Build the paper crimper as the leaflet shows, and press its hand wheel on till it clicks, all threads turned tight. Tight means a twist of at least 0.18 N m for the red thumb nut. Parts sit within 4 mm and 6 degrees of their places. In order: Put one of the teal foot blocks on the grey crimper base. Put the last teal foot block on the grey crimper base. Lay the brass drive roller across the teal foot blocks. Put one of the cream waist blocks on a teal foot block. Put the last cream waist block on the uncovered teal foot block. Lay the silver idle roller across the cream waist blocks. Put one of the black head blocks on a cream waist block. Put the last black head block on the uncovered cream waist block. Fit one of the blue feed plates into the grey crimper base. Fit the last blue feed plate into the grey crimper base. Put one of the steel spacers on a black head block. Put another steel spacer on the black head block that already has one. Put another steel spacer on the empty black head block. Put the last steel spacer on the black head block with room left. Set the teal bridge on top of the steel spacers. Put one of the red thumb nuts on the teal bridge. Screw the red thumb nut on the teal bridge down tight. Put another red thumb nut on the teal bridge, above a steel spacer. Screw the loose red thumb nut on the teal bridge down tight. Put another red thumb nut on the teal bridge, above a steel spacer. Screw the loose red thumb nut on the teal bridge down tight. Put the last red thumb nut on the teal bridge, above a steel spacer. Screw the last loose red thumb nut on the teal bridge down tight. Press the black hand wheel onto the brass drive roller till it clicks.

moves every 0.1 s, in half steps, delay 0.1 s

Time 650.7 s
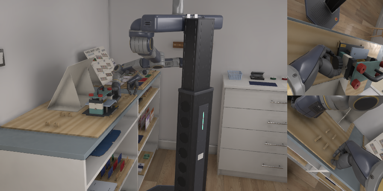C516 R482635747500600500400499504001t515535624i516558625m506544574r490540567l479539560e585581757 L447628687440526425451413509030t515484624i515423626m506455563r490457556l478458551e521567691

Ri499501501
Rt500502500i499500500
Rt501506498i501495498m500500499r500500498l500500499 Lt503476495i503526493m500500501r500500501l501500501
Rt501510497i501492497m500500497r500500497l501500497 Lt504462488i505539486
Rt501508498i501494498r500500497 L498500494t505459486i506542483
Rt500499501i499505502m500500501r500500501l500500501 L497500490t505458485i505542483r500500499
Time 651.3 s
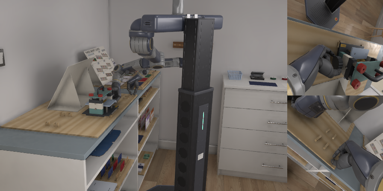C516 R482635747500600500400500504000t515536624i516555624m506544574r490540566l478539559e585581757 L447628687440526424451413509029t515483624i515424625m506455563r490457557l478458551e521567691

Rt500497501l500500502 L498500486t507459486m500500499
L498500486i505543483l500500499
Rt500497501m500500501 L495500485
Ri499504501 L494500481
